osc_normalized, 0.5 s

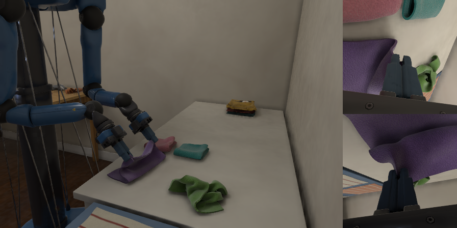R 460 -113 880, 71 -9 -70, 13 99 0, 5. L 481 71 880, 71 -9 -69, 69 -8 72, 5. Base. Camera 898 -823 1287, -34 90 -28, 93 36 2

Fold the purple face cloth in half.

[-0.210, 0.028, -0.159, -0.037, -0.315, 0.005, 1.00, -0.224, 0.027, -0.157, -0.032, -0.311, 0.005, 1.00, 0.000, 0.000, 0.000]
